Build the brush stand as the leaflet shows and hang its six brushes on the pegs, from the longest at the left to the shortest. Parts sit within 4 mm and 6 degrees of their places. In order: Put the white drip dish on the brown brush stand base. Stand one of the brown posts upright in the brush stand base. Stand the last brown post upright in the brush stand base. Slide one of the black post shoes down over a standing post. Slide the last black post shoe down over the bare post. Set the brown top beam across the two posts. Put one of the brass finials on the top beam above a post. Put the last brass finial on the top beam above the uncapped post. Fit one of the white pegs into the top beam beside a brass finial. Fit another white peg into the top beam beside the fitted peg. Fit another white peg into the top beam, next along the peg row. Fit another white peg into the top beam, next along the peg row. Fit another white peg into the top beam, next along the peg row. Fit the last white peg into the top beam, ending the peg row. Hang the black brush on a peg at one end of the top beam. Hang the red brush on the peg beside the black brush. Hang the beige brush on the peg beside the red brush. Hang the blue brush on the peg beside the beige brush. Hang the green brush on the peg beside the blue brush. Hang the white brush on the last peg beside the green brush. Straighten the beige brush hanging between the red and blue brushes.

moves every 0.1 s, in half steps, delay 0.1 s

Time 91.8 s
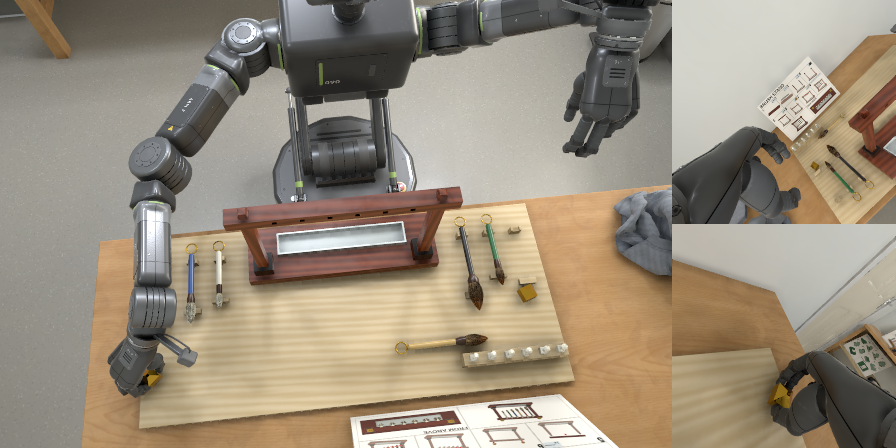C566 R404765284501600500434500425023t515529624i523566626m506567625r490540560l479540554e409726382 L590670362500600500508500600042t515482624i524425625m507425625r490460566l479461560e621673437

R518424516490472505500r500501498l500500498
R525410525487462506500
R533402534485454508500
R539400542484450509500m500490496r500501499l500501499e444478542
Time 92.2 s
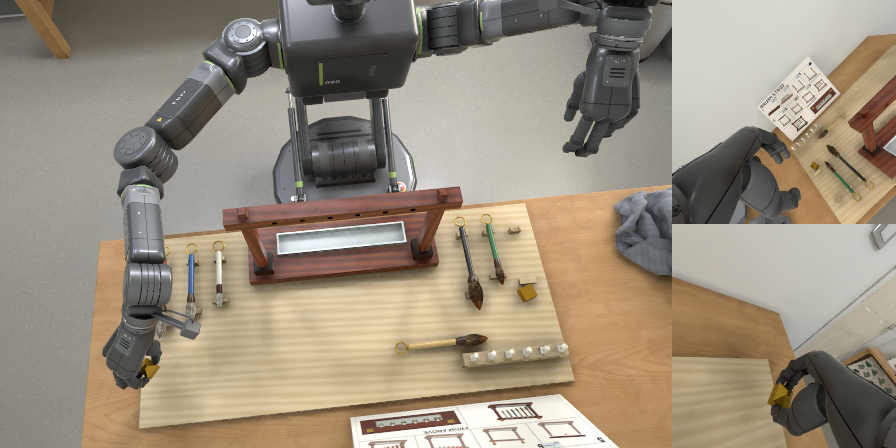C566 R408751287497600493450492414023t515529624i524566626m506567625r490541558l479540552e402723386 L590670362500600500508500600042t515482624i524425625m507425625r490460566l479461560e621673437

R543396548484448511500
R545396555486448510500
R549396561488450511500r499501499l500501499
R550398565491452509500
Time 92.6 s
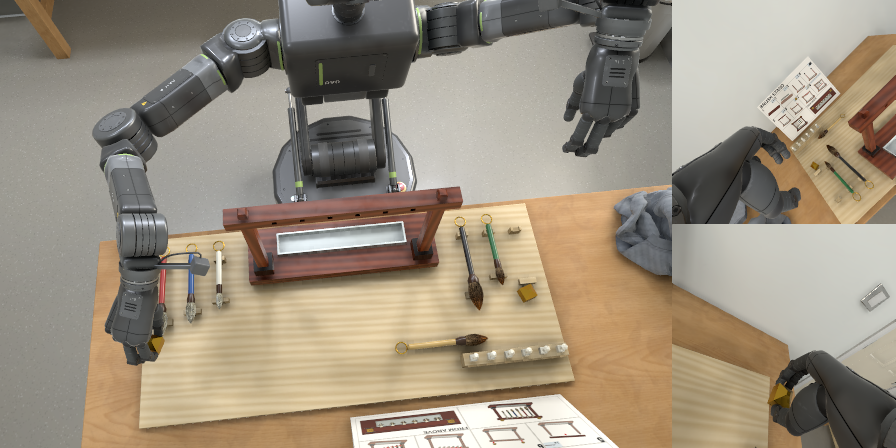C566 R416732296494598481482480404023t515529624i524566625m506567625r490542557l478541552e392719394 L590670362500600500508500600042t515482624i524425625m507425625r490460566l479461560e621673437

R554398571493456508500
R556400573497462508500e492466512
R560402579500468506500e497460508
R562406580504474506500
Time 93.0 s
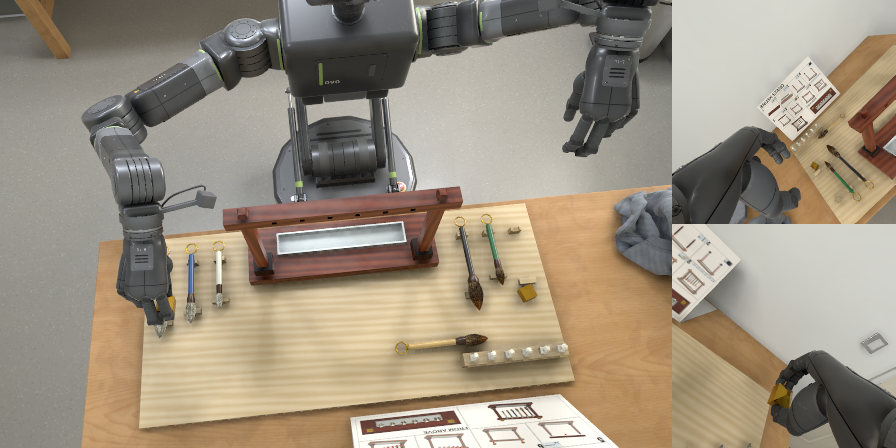C566 R426713309494597475511476404023t515529624i524566625m507567625r490542556l478542551e388714399 L590670362500600500508500600042t515482624i524425625m507425625r490460566l479461560e621673437

R567410583509482503500
R570414582512488502500
R573420583518498497500
R576432582523504495500
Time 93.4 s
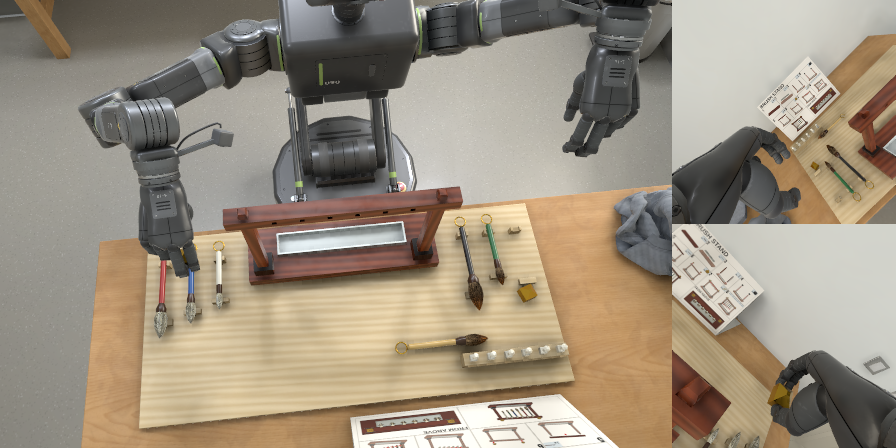C566 R439696325494598479522481404023t515529624i524566625m507567625r490542556l478542551e390706398 L590670362500600500508500600042t515482624i524425625m507425625r490460566l479461560e621673437

R580450575525512494500e549436480
R578468564526516492500e540434492
R565488545521516492500e528440503
R546500528515512492500e517460506
